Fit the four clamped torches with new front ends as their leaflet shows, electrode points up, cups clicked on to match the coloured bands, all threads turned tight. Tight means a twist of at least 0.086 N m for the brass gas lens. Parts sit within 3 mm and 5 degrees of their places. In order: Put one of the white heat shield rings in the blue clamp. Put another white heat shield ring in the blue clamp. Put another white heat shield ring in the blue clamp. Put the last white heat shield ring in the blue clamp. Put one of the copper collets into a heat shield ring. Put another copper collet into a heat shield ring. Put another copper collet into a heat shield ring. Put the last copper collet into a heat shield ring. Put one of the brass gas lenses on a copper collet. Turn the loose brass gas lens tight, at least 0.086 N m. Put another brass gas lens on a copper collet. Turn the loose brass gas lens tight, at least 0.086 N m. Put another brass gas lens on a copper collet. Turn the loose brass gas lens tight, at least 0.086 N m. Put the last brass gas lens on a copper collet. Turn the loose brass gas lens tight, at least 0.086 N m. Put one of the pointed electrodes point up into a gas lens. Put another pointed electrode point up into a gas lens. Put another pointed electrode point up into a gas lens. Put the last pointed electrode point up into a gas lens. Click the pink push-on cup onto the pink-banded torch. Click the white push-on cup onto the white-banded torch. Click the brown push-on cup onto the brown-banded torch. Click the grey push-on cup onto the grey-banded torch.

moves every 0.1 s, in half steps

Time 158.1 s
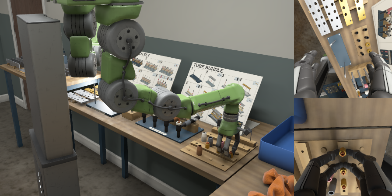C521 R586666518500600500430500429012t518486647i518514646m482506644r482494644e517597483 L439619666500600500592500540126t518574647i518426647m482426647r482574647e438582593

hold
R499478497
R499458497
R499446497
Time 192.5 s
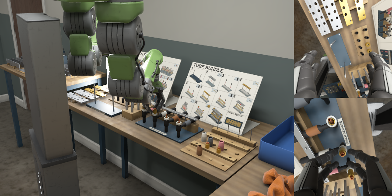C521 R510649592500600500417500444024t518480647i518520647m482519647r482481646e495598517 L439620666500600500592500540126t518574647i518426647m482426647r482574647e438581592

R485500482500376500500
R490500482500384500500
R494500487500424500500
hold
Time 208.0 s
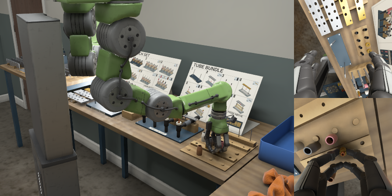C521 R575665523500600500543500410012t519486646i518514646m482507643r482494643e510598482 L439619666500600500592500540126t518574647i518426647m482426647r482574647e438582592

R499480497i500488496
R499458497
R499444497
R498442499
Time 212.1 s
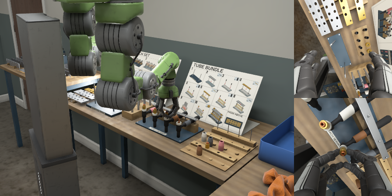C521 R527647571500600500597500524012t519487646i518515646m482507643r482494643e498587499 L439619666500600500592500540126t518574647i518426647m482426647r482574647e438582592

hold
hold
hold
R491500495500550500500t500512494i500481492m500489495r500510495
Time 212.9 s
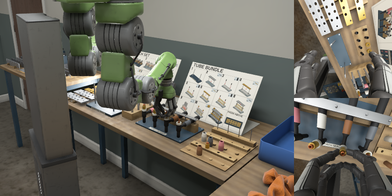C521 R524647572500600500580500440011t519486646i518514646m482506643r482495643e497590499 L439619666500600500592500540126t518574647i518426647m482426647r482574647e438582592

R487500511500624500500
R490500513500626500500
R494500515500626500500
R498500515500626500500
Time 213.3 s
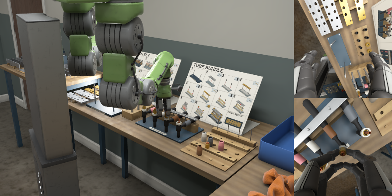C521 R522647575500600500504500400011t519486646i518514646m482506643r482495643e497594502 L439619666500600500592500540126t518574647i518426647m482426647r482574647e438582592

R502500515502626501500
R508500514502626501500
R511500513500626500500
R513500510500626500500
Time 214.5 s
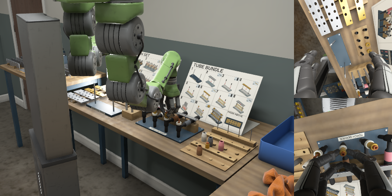C521 R530647577500600500451500587011t519487646i518514646m482506643r482495643e502602508 L439620666500600500592500540126t518574647i518426647m482426647r482574647e438582592

R506500478502626501500
R502500478500624500500
R497500477500624500500
R493500477500626500500
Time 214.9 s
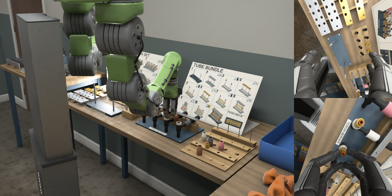C521 R531647573500600500536500593011t519487646i518514646m482506643r482495643e501606505 L439620666500600500592500540126t518574647i518426647m482426647r482574647e438582592

R489500479500626500500
R487502483500626500500
R485502486500616500500t500511495i500483493m500490495r500510495
R489500491500576500500t500504499i500494498m500496499r500504499
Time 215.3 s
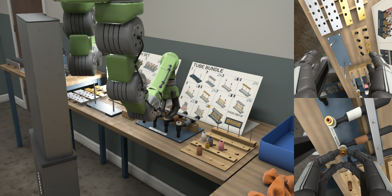C521 R528647571500600501591500542012t519487646i518514646m482506643r482495643e500610503 L439619666500600500592500540126t518574647i518426647m482426647r482574647e438582592

Rt500499500i500501500m500501500r500499500
Rt500499500i500501500m500501500r500499500
Rt500498500i500502500m500502500r500498500
R499500497500500500500t500498500i500502500m500502500r500498500
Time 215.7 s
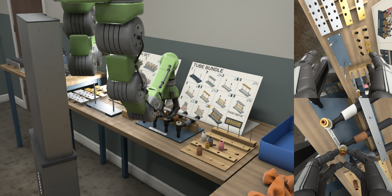C521 R528648571500600500595500530016t519484646i518516646m482508643r482493643e500610503 L439620666500600500592500540126t518574647i518426647m482426647r482574647e438582592

Rt500497500i500503500m500502500r500497500
Ri500501500m500503500r500497500
Ri500501500m500506502r500493502
Ri500501500m500507502r500492502
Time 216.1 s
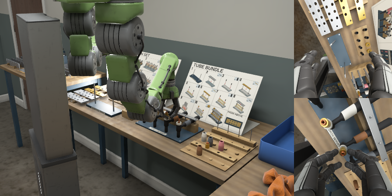C521 R528648571500600500596500529021t519482646i518518646m482513644r482488644e500610503 L439619666500600500592500540126t518574647i518426647m482426647r482574647e438582592

R499498497500492500500t500499500m500507502r500493502
R506498501500450500500r500495501
R511498504500404500500m500503501r500497501
R514498508500380500500m500502501r500498501
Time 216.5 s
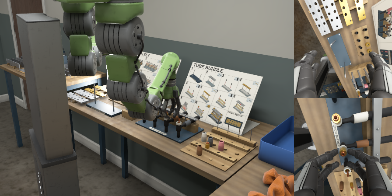C521 R529648572500600500574500568023t519481646i518519646m482518646r482482646e500609504 L439619666500600500592500540126t518574647i518426647m482426647r482574647e438582592

R512498512500376500500
R508498514500374500500
R504498516500374500500
R500498516500376500500
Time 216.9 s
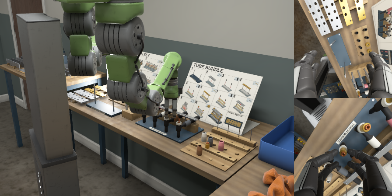C521 R531648575500600500494500600023t519481646i518519646m482519646r482481646e502605506 L439619666500600500592500540126t518574647i518426647m482426647r482574647e438582592

R496498514501376498500
R490500513502374501500
R487500511500374500500
R485498510500374500500
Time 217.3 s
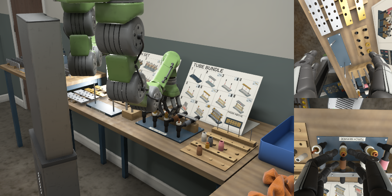C521 R529648578500600500419500558023t519481646i518519646m482519646r482481646e502602508 L439619666500600500592500540126t518574647i518426647m482426647r482574647e438582592

R483498506500376500500
R480498502500374500500
R480498498500374500500
R481498493502376501500
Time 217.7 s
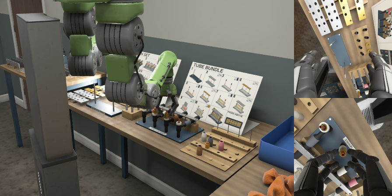C521 R525648579500600500404500474023t519481646i518519646m482519646r482481646e500600508 L439620666500600500592500540126t518574647i518426647m482426647r482574647e438582592

R483498490502376501500
R483500485500374500500
R487498483501374498500
R491498480500374500500
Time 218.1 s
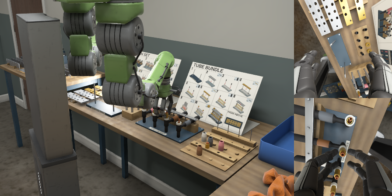C521 R522647577500600500459500409023t519481646i518519646m482519646r482481646e498598505 L439619666500600500592500540126t518574647i518426647m482426647r482574647e438582592

R496498479500374500500
R499500478500374500500
R502500478500374500500
R507498481500376500500
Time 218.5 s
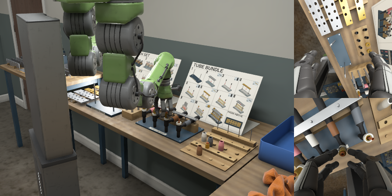C521 R523648573500600500546500411023t519481646i518519646m482519646r482481646e497596501 L439619666500600500592500540126t518574647i518426647m482426647r482574647e438582592

R510498483500376500500
R514498485500374500500
R514500488500374500500
R518498492500374500500
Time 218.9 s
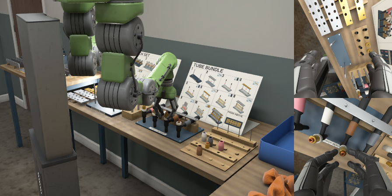C521 R525648571500600500598500479023t519481646i518519646m482519646r482481646e497593499 L439619666500600500592500540126t518574647i518426647m482426647r482574647e438582592

R517500494500384500500t500502500i500498500m500498500r500502500
R511498497500424500500t500504500i500496500m500495500r500505500
R504498498501468498500i500496500
Rt499500500i500499500m500499500r500501500
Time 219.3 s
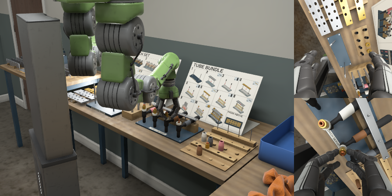C521 R528648571500600500597500524016t519484646i518516646m482515646r482485646e498590499 L439620666500600500592500540126t518574647i518426647m482426647r482574647e438582593

Rt500504499i500493498m500493498r500507498
Rt500511496i500484494m500485494r500515494
Rt500516493i500477489m500478489r500522489
Ri500479490m500484492r500516492
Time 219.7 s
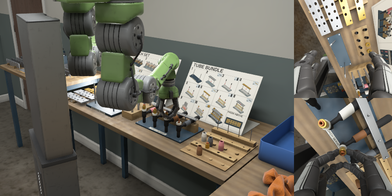C521 R528648571501600500597499524012t518486646i518514646m482506643r482494643e498590499 L439619666500600500592500540126t518574647i518426647m482426647r482574647e438582592

Rt500514495i500480492m500489495r500511495
Rt500513495i500481492m500490496r500510496
Rt500512495i500482492
Rt500511496i500484494m500492497r500508497
Rt500509497i500487495m500495498r500505498
R498498496500508500500t500506498i500490497m500498500r500502500
R490500497502550501500t500505498i500492497m500501500r500499500
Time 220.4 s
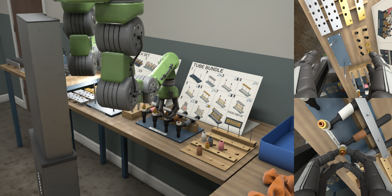C521 R527647571501600500598499519013t518486646i518514646m482507644r482493644e498590499 L439619666500600500592500540126t518574647i518426647m482426647r482574647e438582592

R485500498502596501500t500504499i500494498m500502501r500498501
R481500500500620500500t500503499i500496499m500503501r500497501
R481500505500624500500t500502499i500497499m500503501r500497501
R483500509500626500500m500503501r500497501
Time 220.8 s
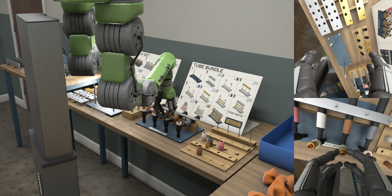C521 R524648571500600500586500449014t518485647i518515647m482509645r482491645e497594499 L439619666500600500592500540126t518574647i518426647m482426647r482574647e438582593

R487500511502626501500i500498499m500503501r500497501
R490500513500626500500t500503499i500495498m500499500r500501500
R495500516500624500500t500506498i500492497m500496498r500504498
R500500516500626500500t500507497i500490496m500494497r500506497
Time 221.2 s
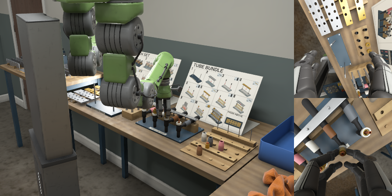C521 R522648575500600500504500400013t518485646i518514646m482508644r482492644e497597502 L439619666500600500592500540126t518574647i518426647m482426647r482574647e438582592

R502498515502626501500i500491497m500495498r500505498
R507498516502626501500
R511500513500626500500t501508497i500489496m500496499r500504499
R514500508500626500500
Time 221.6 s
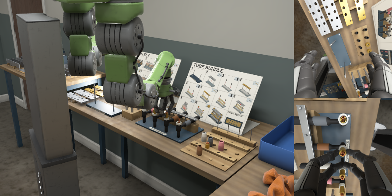C521 R523648578500600500433500426013t518485646i518514646m482507644r482493644e498599506 L439620666500600500592500540126t518574647i518426647m482426647r482574647e438582592

R518500506500626500500
R520500502500626500500t500507498i500490497m500497499r500503499
R520498498500626500500t500506498i500491497m500498499r500502499
R518498492501626498500t500505498i500492497m500499499r500501499
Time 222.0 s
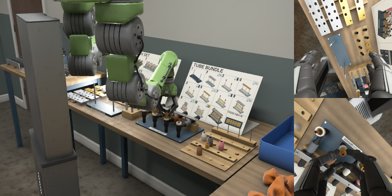C521 R527648580500600500401500517013t518486646i518515647m482507644r482493644e501601509 L439620666500600500592500540126t518574647i518426647m482426647r482574647e438582592

R518500490500626500500t500504498i500493497m500501500r500499500
R515500486500626500500t500503499i500495498m500502501r500498501
R513500482500624500500i500494498
R508500479500624500500t500506498i500489496m500497499r500503499
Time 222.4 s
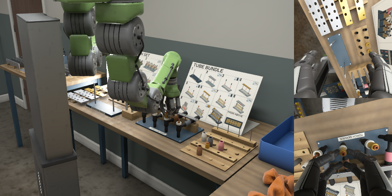C521 R530648577500600500451500587014t518486646i518515646m482508645r482492645e502604508 L439620666500600500592500540126t518574647i518426647m482426647r482574647e438582592

R506500478500626500500
R502500478500626500500t500505498i500491497m500498499r500502499
R497498477500624500500t501504499i500492498
R492498479500624500500t501503499i499493498m500501500r500499500
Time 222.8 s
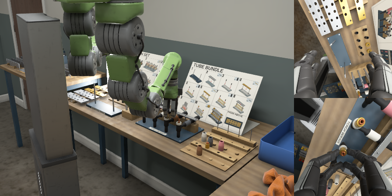C521 R531648573500600500536500593014t518486646i518515647m482507644r482493644e502607506 L439619666500600500592500540126t518574647i518426647m482426647r482574647e438582592

R489500479500626500500
R486500485500626500500t500502499i499494498m500502501r500498501
R484500488500618500500i500496499
R489500491500576500500t500501500i500499500m500501500r500499500
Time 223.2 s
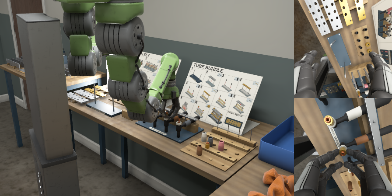C521 R528648571500600500594500535014t519485646i518515647m482509645r482491645e500611503 L439619666500600500592500540126t518574647i518426647m482426647r482574647e438582592

R496500495500530500500t500501500i500501500m500500499r500500499
Rt500499500i500502500m500500499r500500499
Rt500498500i500502500m500502500r500498500
Rt500498500i500503500m500503501r500497501
R499498497t500497500i500503500m500504501r500496501
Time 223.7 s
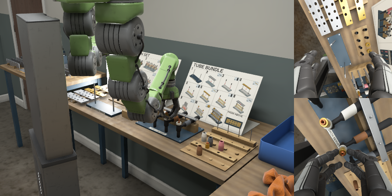C521 R528648571500600500595500530019t519483647i518518647m482510644r482490644e500611503 L439619666500600500592500540126t518574647i518426647m482426647r482574647e438582592

Ri500502500m500505501r500495501
Rm500506501r500494501
Rm500506501r500494501
R499498497500492500500
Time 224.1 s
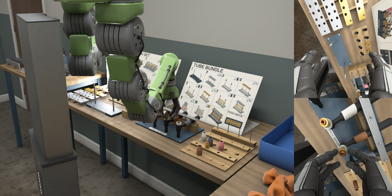C521 R528648571500600500595500530023t519481647i518519647m482516645r482484645e500611503 L439619666500600500592500540126t518574647i518426647m482426647r482574647e438582592

R506498501500452500500m500503501r500497501
R511498504500406500500
R515498509500380500500
R512500512500374500500
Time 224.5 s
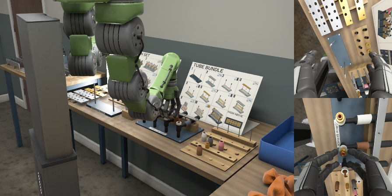C521 R530648572500600500566500575023t519481647i518519647m482519646r482481646e501609505 L439619666500600500592500540126t518574647i518426647m482426647r482574647e438582592

R508498514501376498500
R502498515501376498500
R497498517500374500500
R495498516500374500500
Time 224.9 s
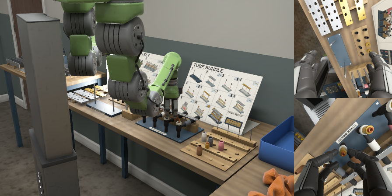C521 R531648575500600500495500600023t519481647i518519647m482519646r482481646e502606507 L439619666500600500592500540126t518574647i518426647m482426647r482574647e438582592

R492498514500374500500
R488498512500374500500
R483498509500374500500
R481498505502376501500
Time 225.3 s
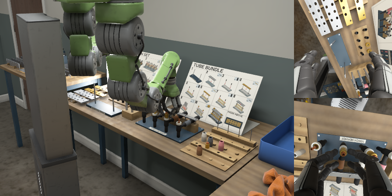C521 R529648579500600500413500549023t519481647i518519647m482519646r482481646e501603509 L439620666500600500592500540126t518574647i518426647m482426647r482574647e438582592

R480498502500376500500
R480498498500374500500
R481498493500374500500
R481500489500374500500
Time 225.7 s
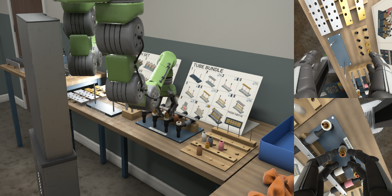C521 R525648579500600500407500463023t519481647i518519647m482519646r482481646e500601508 L439620666500600500592500540126t518574647i518426647m482426647r482574647e438582592

R483498485500376500500
R487498483500376500500
R491498480500374500500
R494498478500374500500
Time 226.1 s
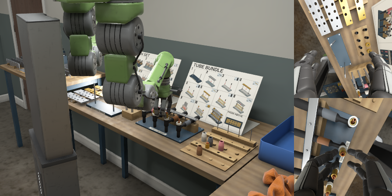C521 R522648576500600500470500405023t519481647i518519647m482519646r482481646e498600504 L439619666500600500592500540126t518574647i518426647m482426647r482574647e438582592

R499500478500374500500
R503500479500374500500
R508498479500374500500
R511498481500376500500
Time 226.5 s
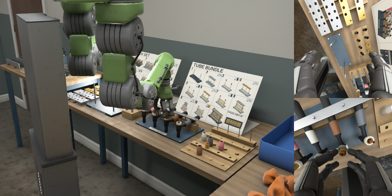C521 R523648572500600500555500417023t519481647i518519647m482519646r482481646e497597500 L439619666500600500592500540126t518574647i518426647m482426647r482574647e438582592

R514498485500376500500
R516500489500374500500
R518498492500374500500
R518498497500382500500t500503500i500497500m500498500r500502500
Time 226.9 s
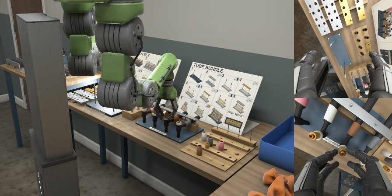C521 R526648570500600500599500490023t519481647i518519647m482519646r482481646e498594499 L439619666500600500592500540126t518574647i518426647m482426647r482574647e438582593

R510498499500424500500t500505500i500495500m500496500r500504500
R504498498500470500500i500495500m500495500r500505500
Rt500504499i500494498m500494499r500506499
R499500497500500500500t500509496i500487494m500488495r500512495
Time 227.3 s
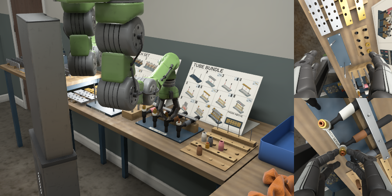C521 R528648571500600500597500524015t519484647i518516647m482514646r482486646e498592499 L439620666500600500592500540126t518574647i518426647m482426647r482574647e438582593

Rt500514493i500480490m500482491r500518491e498486499
Rt500512495i500483493m500487494r500513494e500486500
Rt500512495m500492497r500508497
Ri500483493m500492497r500508497
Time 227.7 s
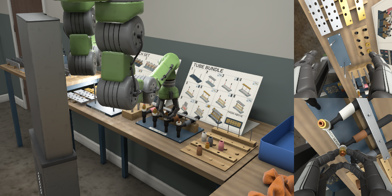C521 R528648571500600500597500524012t519486646i518514646m482506643r482494643e498590499 L439619666500600500592500540126t518574647i518426647m482426647r482574647e438582592

R498498496500508500500
R490498497500550500500t500511496i500484494m500493497r500507497
R485498498500596500500m500494497r500506497
R481498500501620498500i500485495m500494498r500506498
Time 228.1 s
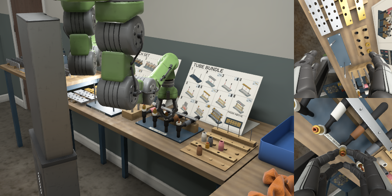C521 R526648571500600500600500491012t519486646i518514646m482506643r482494643e498592499 L439620666500600500592500540126t518574647i518426647m482426647r482574647e438582592

R482498503501624498500t500510496i500487495m500495498r500505498
R484498507502626501500t500509497i500488496m500497499r500503499
R487498511502626501500t500507497i500490496m500499499r500501499
R490498513500626500500t500506498i500492497m500501500r500499500
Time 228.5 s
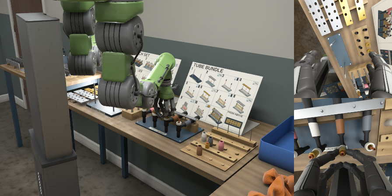C521 R523648572500600500556500417013t519485647i518514646m482506643r482493643e497596500 L439620666500600500592500540126t518574647i518426647m482426647r482574647e438582592

R495498516500626500500t500505498i500494498m500501501r500499501
R499498518500626500500m500501501r500499501
R502500515500626500500t500506498
R505500515500626500500
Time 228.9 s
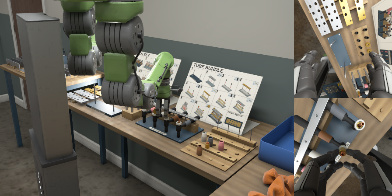C521 R522648576500600500482500402014t518485647i518514647m482508644r482492644e498598504 L439619666500600500592500540126t518574647i518426647m482426647r482574647e438582592

R511500513500626500500t500505498i500494498m500501500r500499500
R515498509500626500500i500495498
R518498506501626498500t500504499m500502501r500498501
R518498501501626498500m500501500r500499500
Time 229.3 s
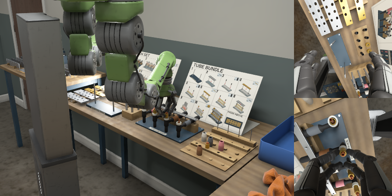C521 R525648579500600500407500462014t518485646i518515647m482509644r482491644e499600508 L439620666500600500592500540126t518574647i518426647m482426647r482574647e438582592

R517500499500626500500t500506498i500492497m500499499r500501499
R517500494502626501500m500499499r500501499
R518498490502626501500t500505498i500493498
R515498486500626500500
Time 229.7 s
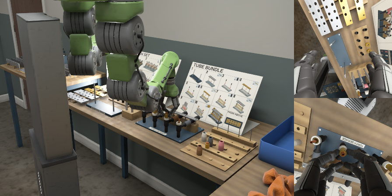C521 R529648579500600500412500548014t518486647i518515646m482508644r482491644e501603508 L439620666500600500592500540126t518574647i518426647m482426647r482574647e438582592

R513500482500626500500i499492497m500499500r500501500
R508500482500624500500i499491497
R505498480500624500500t501505498i499491497
R502498478500626500500i499492497
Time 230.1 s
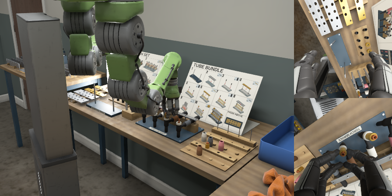C521 R531648576500600500482500598014t518486646i518515647m482508644r482492644e502606507 L439620666500600500592500540126t518574647i518426647m482426647r482574647e438582592

R497500477500626500500i499492497
R493500480500626500500
R489498479500624500500t500504498i499493497m500501500r500499500
R487498483500624500500t500505498i499492497
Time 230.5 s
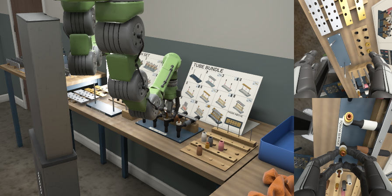C521 R530648572500600500556500583014t519486646i518515646m482508644r482492644e501609504 L439619666500600500592500540126t518574647i518426647m482426647r482574647e438582592

R484500488500618500500t500504499i499494498m500499500r500501500
R488498493500576500500t500501500i500498500m500499500r500501500
R496498495500532500500t500499500i500501500m500501500r500499500
Rt500499500i500501500
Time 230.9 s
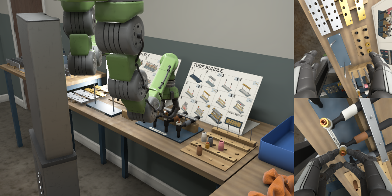C521 R528648571500600500596500529016t519485647i518516647m482508644r482492644e500611503 L439619666500600500592500540126t518574647i518426647m482426647r482574647e438582592

Rt500498500i500502500m500503500r500497500
Rt500498500i500503500m500503500r500497500
Rt500497499m500503500r500497500
Rt500498500m500504501r500496501
